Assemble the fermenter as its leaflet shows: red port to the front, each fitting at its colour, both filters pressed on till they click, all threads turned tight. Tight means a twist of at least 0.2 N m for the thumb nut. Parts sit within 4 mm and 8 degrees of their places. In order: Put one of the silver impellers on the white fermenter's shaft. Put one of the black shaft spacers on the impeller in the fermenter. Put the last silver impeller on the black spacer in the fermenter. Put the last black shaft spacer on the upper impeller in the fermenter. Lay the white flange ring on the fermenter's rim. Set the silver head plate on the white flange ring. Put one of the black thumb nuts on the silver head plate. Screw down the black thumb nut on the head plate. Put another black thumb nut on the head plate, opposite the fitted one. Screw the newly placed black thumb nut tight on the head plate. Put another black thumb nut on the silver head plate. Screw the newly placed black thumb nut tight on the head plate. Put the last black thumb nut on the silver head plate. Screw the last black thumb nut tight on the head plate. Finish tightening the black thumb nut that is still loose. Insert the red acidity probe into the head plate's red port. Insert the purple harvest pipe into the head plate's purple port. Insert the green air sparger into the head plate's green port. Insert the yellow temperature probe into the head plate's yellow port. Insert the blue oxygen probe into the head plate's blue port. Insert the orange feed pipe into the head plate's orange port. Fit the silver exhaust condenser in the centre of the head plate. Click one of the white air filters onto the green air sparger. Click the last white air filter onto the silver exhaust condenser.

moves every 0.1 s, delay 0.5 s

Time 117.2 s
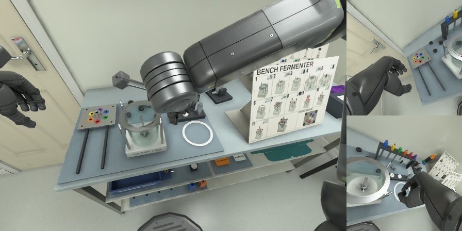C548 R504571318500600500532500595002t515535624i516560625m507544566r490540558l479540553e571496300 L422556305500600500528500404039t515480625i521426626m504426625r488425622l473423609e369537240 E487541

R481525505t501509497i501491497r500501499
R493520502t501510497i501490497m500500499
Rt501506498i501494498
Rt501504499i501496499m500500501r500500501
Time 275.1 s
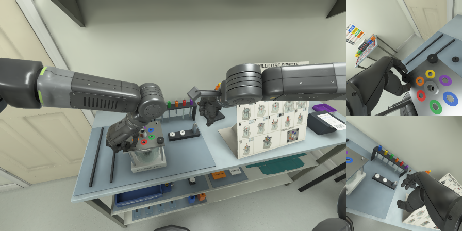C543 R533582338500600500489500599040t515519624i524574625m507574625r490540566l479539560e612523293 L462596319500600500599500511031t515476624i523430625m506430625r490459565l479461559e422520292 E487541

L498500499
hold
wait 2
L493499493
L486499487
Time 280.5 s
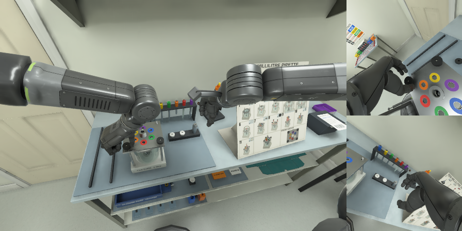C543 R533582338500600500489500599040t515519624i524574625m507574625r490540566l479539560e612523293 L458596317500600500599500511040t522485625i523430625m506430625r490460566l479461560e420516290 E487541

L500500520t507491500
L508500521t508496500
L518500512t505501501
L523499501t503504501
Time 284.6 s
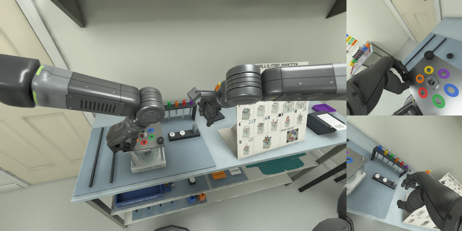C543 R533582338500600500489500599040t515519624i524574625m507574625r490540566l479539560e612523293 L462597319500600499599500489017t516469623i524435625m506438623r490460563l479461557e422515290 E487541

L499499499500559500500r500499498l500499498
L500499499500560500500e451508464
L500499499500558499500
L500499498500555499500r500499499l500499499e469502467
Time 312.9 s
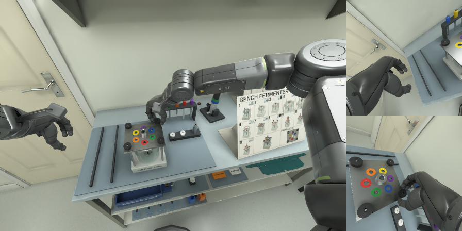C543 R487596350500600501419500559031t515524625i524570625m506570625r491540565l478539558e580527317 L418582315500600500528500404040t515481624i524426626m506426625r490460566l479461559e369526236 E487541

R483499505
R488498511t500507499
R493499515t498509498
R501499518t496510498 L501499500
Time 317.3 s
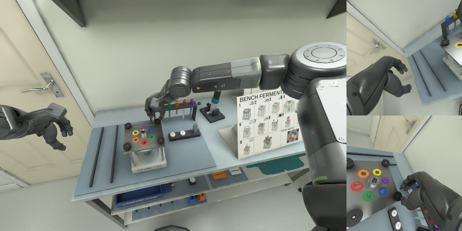C543 R485596353500600500420500560026t507529623i524570625m506570625r491540566l479539560e578528317 L418582315499600500528500404040t515481624i524426626m506426625r490460566l479461559e369526235 E487541

R493499515t504510499
R501499518t500513499
R508499519t496513498
R518500517t493509499
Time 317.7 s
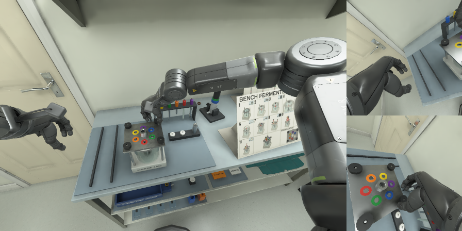C543 R481596350500600500420500560042t513513625i524570625m506570625r491540566l479539560e575526318 L418582315499600500528500404040t515481624i524426626m506426625r490460566l479461559e369526236 E487541

R524501511t491503499
R525500497t493499500
R520499485t496497500
R510499477t499496501
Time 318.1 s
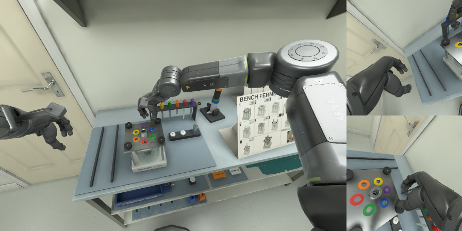C543 R478596355500600500420500560032t524523625i524570625m506570625r491540566l479539560e572528320 L419582315500600500528501404040t515481624i524426626m506426625r490460566l479461559e369526236 E487541

R502500475t501496501e506492496
R498500483
hold
hold
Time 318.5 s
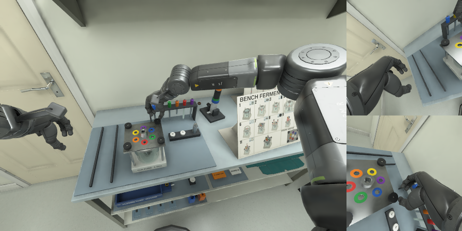C543 R486596357500600500420500560027t514528623i524570625m506570625r491540566l479539560e577529318 L419582315499600500528500404040t515481624i524426626m506426625r490460566l479461559e369526235 E487541

hold
hold
R501499499500502500500t500506500i500495500m500495500
R501499499500504500500t500511500i500490500m500489500
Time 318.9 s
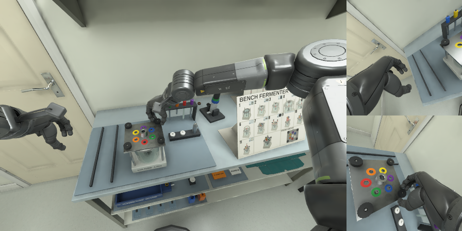C543 R487596350500600500420500560031t515524624i524570625m506570625r491540566l479539560e581527317 L418582315500600500528500404040t515481624i524426626m506426625r490460566l479461559e369526236 E487541

R501499499500505500500i500489500m500489500
R501499499500506501500t501507498i499499499m500499499r499500499l500500499
R501500499500511500500t503520492i498495497m499495495r500500497l500500498
R501500499500517500500t505532486i498489495m499488493l500500497
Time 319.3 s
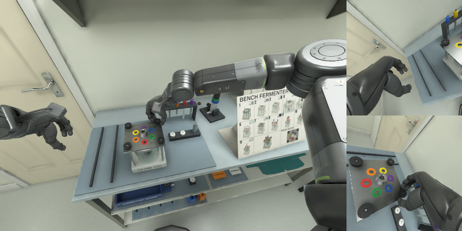C543 R487596350500600500420500560031t515524624i524570625m506570625r491540566l479539560e580527317 L418582315499600500528500404040t515481624i524426626m506426625r490460566l479461559e369526235 E487541

R501498500501527500500t505531486i498487495m499486493r500500497
R500498501501536500500t504532487i498485495m499484494r500500497l501500497
R500498501501547500500t503528488i498486495m499485494r500500497e465489504
R500498501500554500500t502523492i498489497m500488496r500500497l501501498
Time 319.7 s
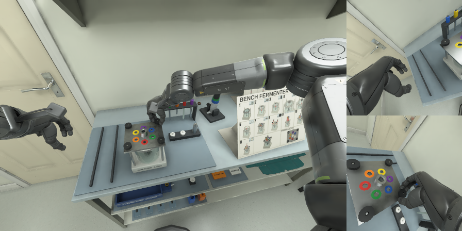C543 R487597350500600500425500566020t514529625i524564625m507565626r490540566l479539559e580526317 L418582315500600500528500404040t515481624i524426626m506426625r490460566l479461559e369526236 E487541

R501498501500558500500t503527489i498488496m500487494r500500497l500500498
R501498501501559500500t503530487i498486496m500485494l500500498
R502498501501559499500t504532486i498486495m499485493r500501497l500500498
R502498501500558499500l500501498
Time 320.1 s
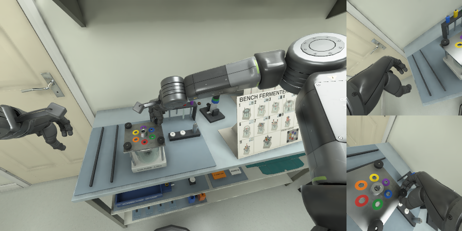C543 R487597350500600500457500590017t515532624i524564624m506564624r490540562l479539556e575524318 L418582315499600500528500404040t515481624i524426626m506426625r490460566l479461559e369526236 E487541

R503498501500560500500m499484493e453511497
R503498500500560500500r499501499l500501499
R503498500500559500500
R503498499499559500500e471532500 Le499502499
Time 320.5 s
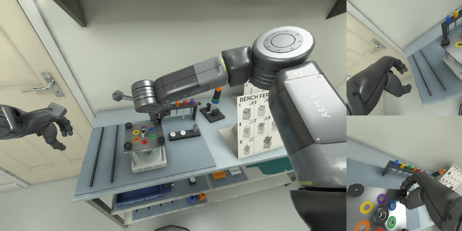C543 R487597350499600500534500594017t514531624i524563625m507564625r491540559l479539553e556522320 L419582315500600500528500404040t515481624i524426626m506426625r490460566l479461559e369526236 E487541

R503498499499559500500r500502499l500501499e472525497 Le499502499
R504499498499559499500e471511493
R503498498500559499500e473501490
R503498498500557500500e481503493
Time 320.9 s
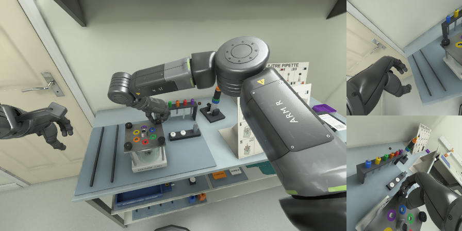C543 R487597350499600501591500541017t514531624i524562624m507564625r490541557l479541551e539527319 L419582315500600500528500404040t515481624i524426626m506426625r490460566l479461559e370526236 E487541

R502498498500550501500t507533485
R502498498500542501500
R502498497500537501500
R501498497500536501500t510533485e520511510
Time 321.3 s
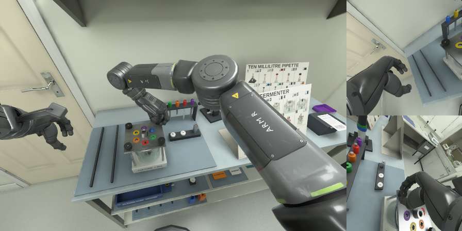C543 R487597350500600500593500462017t513531624i524562624m507564625r490543556l478542551e528535317 L419582315500600500528500404040t515481624i524426626m506426625r490460566l479461559e370526235 E487541

R501498497500536501500
R501498498499536501500
R501498498500536501500
R500498498500536501500t512533485i497490496m498483492e533492507
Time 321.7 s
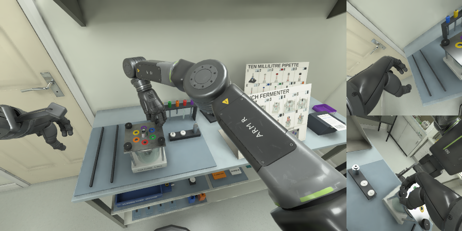C543 R487597350501600501551500414017t511531624i524561624m507564625r490543556l478542551e524537316 L419582314499600500528500404040t515481624i524426626m506426625r490460566l479461559e369526235 E487541

R500498498500536501500
R500498498500535502500t514533485
R499498498500527502500
R499498498500519502500t516532486i498489496
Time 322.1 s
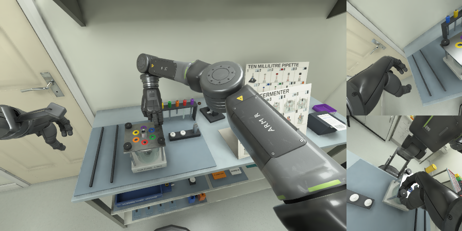C543 R487597350501600500504500400017t510531623i524561624m507565625r490543556l478542551e533539320 L419582314500600500528500404040t515481624i524426626m506426625r490460566l479461559e369526235 E487541

R499498498500514501500
R499498498500513501500
R500499499500497500500
Rt517533485m500483492
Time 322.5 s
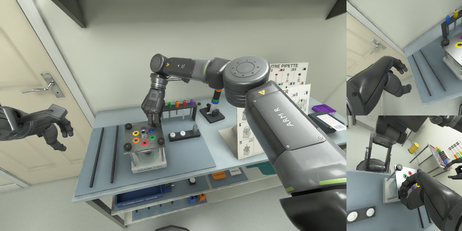C543 R487598350501600500458500409016t509532623i524561624m505565625r490543556l478542550e547537322 L418582315500600500528500404040t515481624i524426626m506426625r490460566l479461559e369526235 E487541

hold
hold
Ri496488495
hold
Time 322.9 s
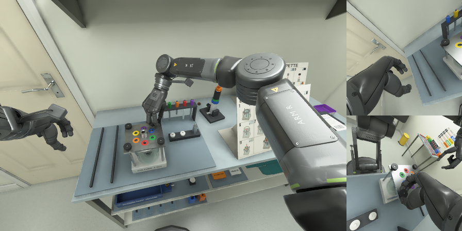C543 R487598350501600500445500416015t510532623i525560624m505565625r490543556l478542550e553536323 L418582315499600500528500404040t515481624i524426626m506426625r490460566l479461559e368526235 E487541

R501499499500503501500
R501499499500505501500 L501499499
R501499499500507500500t516533485
R501499499500506500500
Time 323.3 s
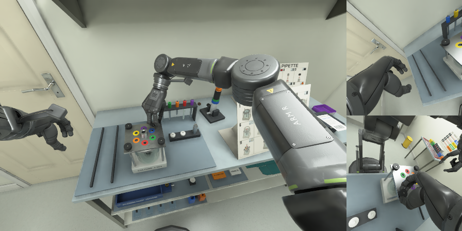C543 R487598350501600500450500413016t512532623i525561624m506565625r490543556l478542550e552536323 L418582315500600500528500404040t515481624i524426626m506426625r490460566l479461559e369526235 E487541

hold
hold
Rt514529488i497489496m499485493
Rt506512497i499496499m500493498
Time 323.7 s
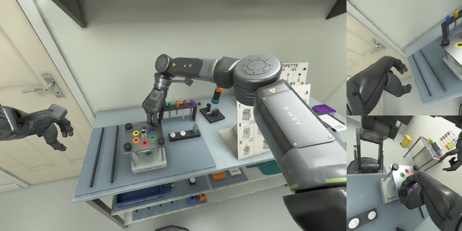C543 R487598350500600500447500415016t512532624i524561624m506565625r490543556l478542550e553536323 L418582315499600500528500404040t515481624i524426626m506426625r490460566l479461559e369526235 E487541

Rt499500500i500501500m501500500
Rt500499500m501501500
Rt500499500i500502500m500502500
Rt501499500i500502500m500502500
Rt501496500i500505500m500504500
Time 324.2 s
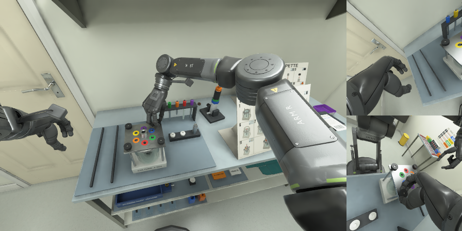C543 R487598350501600500444500417017t513531624i524561624m505565625r490543556l478542550e554536323 L418582315500600500528500404040t515481624i524426626m506426625r490460566l479461559e369526236 E487541

Rt503493500i499507501m500505500r500499502l500499501
Rt503495500i499507501m500503500r500498506l500498505
Rt502498500i499503501m500499500r500498505l500498504
Ri500499500m500498500r500497504l501499506
Ri500499500r500498503
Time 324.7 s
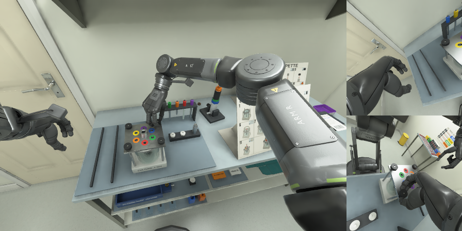C543 R487598350501600500443500418023t512528624i525564624m506568625r490543556l478542550e554536323 L418583315500600500528500404040t515481624i524426626m506426625r490460566l479461559e369526236 E487541

Ri500499500r500499503l501500504
Rl500500502
hold
Rr500501501
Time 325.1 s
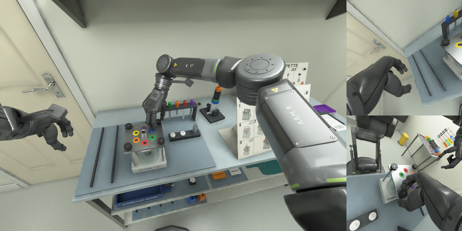C543 R487598350501600500443500418033t515523624i524571625m506571625r490541561l478540554e554536323 L418583315500600500528500404040t515481624i524426626m506426625r490460566l479461559e369526236 E487541

R501499500500492500500t500498500i500502500m500502500r500501501
R501499500500472500500r500501501
R500499499500454500500r500500501
R500499499500445500500
R500499498500445500500
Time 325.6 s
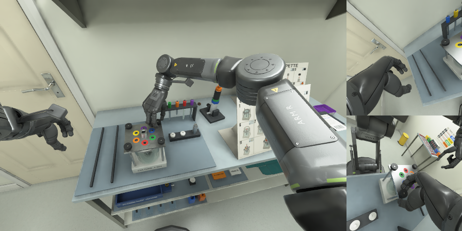C543 R487598350501600500443500418031t515523624i524570625m506570625r490539564l479539559e554536323 L419583315500600500528500404040t515481624i524426626m506426625r490460566l479461559e369526236 E487541

R500498498499449500500e453503485
R501498498499455499500e462492484
R502498499500454499500
R502498499500449500500
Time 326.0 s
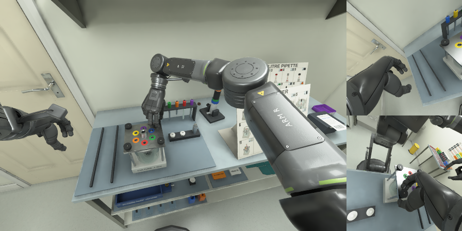C543 R487598350500600500473500404035t514522624i524571625m506571625r490540565l478539559e543539322 L418582315499600500528500404040t515481624i524426626m506426625r490460566l479461559e369526236 E487541

R502498499500445500500e503490499 Le499500499
R502499499500444500500e515497506 Le499499500
R501499500500444500500e523502510 Le499500500
R500499500500444500500
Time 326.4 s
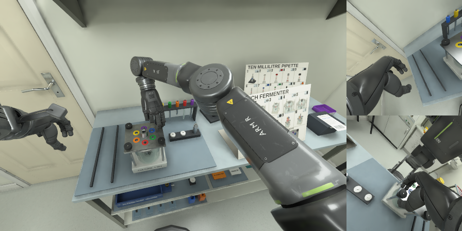C543 R487597350500600500542500409035t514522624i524572625m506572625r490540566l479539559e526539317 L419582315500600500528500404040t515481624i524426626m506426625r490460566l479461559e369526236 E487541

R499499499500443500500e523478502
R500498499500444500500 Le501497499
R501498499500444500500
R502498499500444500500
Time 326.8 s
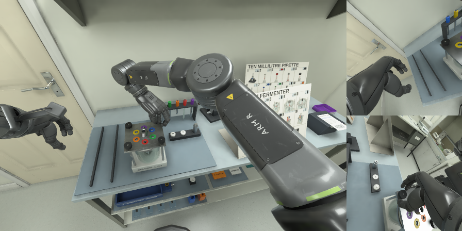C543 R488597350500600500592499461035t514522624i524572625m506572625r490540566l479539559e526534317 L419582315500600500528500404040t515481624i524426626m506426625r490460566l479461559e369526236 E487541

R502499499499444500500
R501499499499443500500
R500499499499443501500
R501499498500443501500
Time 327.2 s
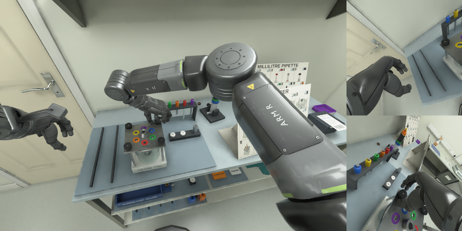C543 R487597350501600500593499538035t515522624i524572625m506572625r490540566l479539559e536528319 L419582315500600500528500404040t515481624i524426626m506426625r490460566l479461559e369527236 E487541

R501499499500444501500
R501499499499444500500
R502500500499447500500
R502499500499452501500
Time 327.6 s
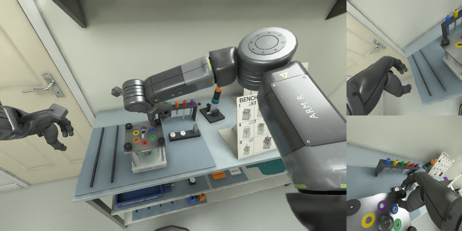C543 R487598350501600500530500596035t515522624i524572625m506572625r490540566l479539559e556522319 L419582315500600500528500404040t515481624i524426626m506426625r490460566l479461559e369526236 E487541

R501499500499459501500
R500499501500472501500
R501499501500488501500
hold
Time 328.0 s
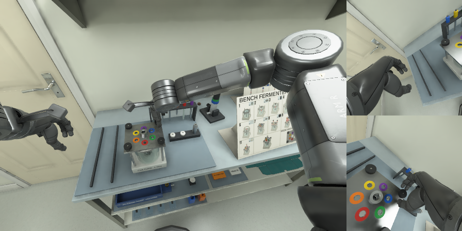C543 R487598350501600500463501593035t515522624i524572625m506572625r490540566l479539559e571524318 L418582315500600500528500404040t515481624i524426626m506426625r490460566l479461559e369526236 E487541

R501499499
hold
hold
hold
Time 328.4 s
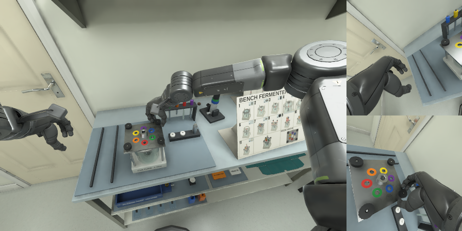C543 R486597350501600500419501558035t515522624i524572625m506572625r490540566l479539559e580528317 L418582315500600500528500404040t515481624i524426626m506426625r490460566l479461559e369526236 E487541

R501500499
hold
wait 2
R502488497500499500500t501501500i500499500
R503478492500498500500t501506499i500497499m500497499r500501499
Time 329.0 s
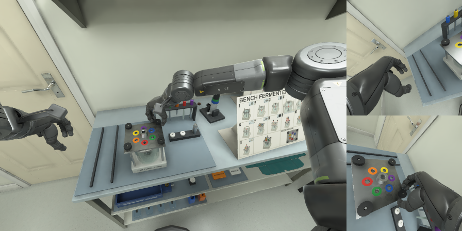C543 R487597350501600500417500556035t515522624i524572625m506572625r490540566l479539559e580528317 L418582315500600500528500404040t515481624i524426626m506426625r490460566l479461559e369526236 E487541

R506477478500495501500t501512498i500494499m500495499r500500497l500500497e512488492
R509485463500492501500t501514497i499493498m500494498l501500497e517489490
R512493454500489501500t500496501i500502501m500502501r500500501l500500501e519494490
R512499454500489500500r500500502l500500502e520497491
R509504462500492500500t499490502
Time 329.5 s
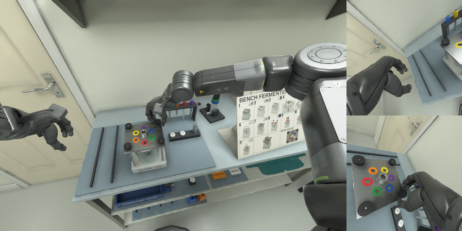C543 R487597350501600500417501556035t515522624i524571625m506572625r490540566l479539559e581528317 L418582315500600500528500404040t515481624i524426626m506426625r490460566l479461559e369526236 E487541

R507507471499495500500r500500501l500500501
R504505484499497500500
hold
hold
